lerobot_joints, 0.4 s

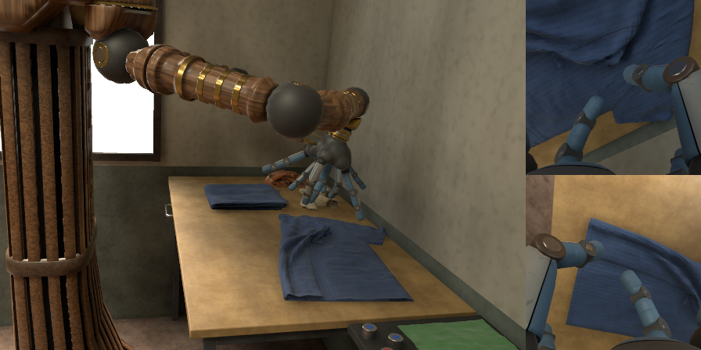R joints 48 82 -94 104 98 -99 3, 579 -215 1079, -34 1 -94, 54 82 -19, 35, tips 0 -28 179, 146 0 157, 0 27 179, -146 0 157. L joints 33 78 -97 74 80 -81 -41, 795 197 967, -2 1 -100, -12 99 1, 40, tips 0 30 179, 146 0 158, 0 -30 179, -146 0 158. Torso joints 455. Base. Camera 141 -1437 1484, 23 94 -26, 97 -22 7
{"right_j1.pos": 47.6, "right_j2.pos": 81.7, "right_j3.pos": -93.6, "right_j4.pos": 104.1, "right_j5.pos": 97.9, "right_j6.pos": -99.1, "right_j7.pos": 3.1, "right_grip.pos": 18, "right_thumb_x.pos": 0.0, "right_thumb_y.pos": -27.7, "right_thumb_z.pos": 178.7, "right_index_x.pos": 146.2, "right_index_y.pos": 0.0, "right_index_z.pos": 157.5, "right_middle_x.pos": -0.4, "right_middle_y.pos": 26.9, "right_middle_z.pos": 178.5, "right_ring_x.pos": -146.3, "right_ring_y.pos": 0.0, "right_ring_z.pos": 157.2, "left_j1.pos": 32.6, "left_j2.pos": 77.5, "left_j3.pos": -96.7, "left_j4.pos": 73.7, "left_j5.pos": 80.1, "left_j6.pos": -81.3, "left_j7.pos": -40.5, "left_grip.pos": 20, "left_thumb_x.pos": 0.0, "left_thumb_y.pos": 29.8, "left_thumb_z.pos": 178.7, "left_index_x.pos": 145.9, "left_index_y.pos": 0.0, "left_index_z.pos": 157.7, "left_middle_x.pos": 0.0, "left_middle_y.pos": -29.6, "left_middle_z.pos": 179.0, "left_ring_x.pos": -146.0, "left_ring_y.pos": 0.0, "left_ring_z.pos": 157.6, "t1.pos": 454.7, "forward.pos": 0.0, "left.pos": 0.0, "turn_left.pos": 0.0}

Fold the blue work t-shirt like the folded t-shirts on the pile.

{"right_j1.pos": 47.6, "right_j2.pos": 81.6, "right_j3.pos": -93.6, "right_j4.pos": 104.0, "right_j5.pos": 97.9, "right_j6.pos": -99.1, "right_j7.pos": 3.1, "right_grip.pos": 18, "right_thumb_x.pos": 0.0, "right_thumb_y.pos": -27.6, "right_thumb_z.pos": 178.7, "right_index_x.pos": 146.1, "right_index_y.pos": 0.0, "right_index_z.pos": 157.6, "right_middle_x.pos": -0.4, "right_middle_y.pos": 26.8, "right_middle_z.pos": 178.6, "right_ring_x.pos": -146.3, "right_ring_y.pos": 0.0, "right_ring_z.pos": 157.2, "left_j1.pos": 30.3, "left_j2.pos": 73.6, "left_j3.pos": -98.4, "left_j4.pos": 67.4, "left_j5.pos": 77.4, "left_j6.pos": -76.2, "left_j7.pos": -48.6, "left_grip.pos": 20, "left_thumb_x.pos": 0.0, "left_thumb_y.pos": 29.9, "left_thumb_z.pos": 178.7, "left_index_x.pos": 145.9, "left_index_y.pos": 0.0, "left_index_z.pos": 157.8, "left_middle_x.pos": 0.0, "left_middle_y.pos": -29.6, "left_middle_z.pos": 178.3, "left_ring_x.pos": -145.9, "left_ring_y.pos": 0.0, "left_ring_z.pos": 157.8, "t1.pos": 455.4, "forward.pos": 0.0, "left.pos": 0.0, "turn_left.pos": 0.0}
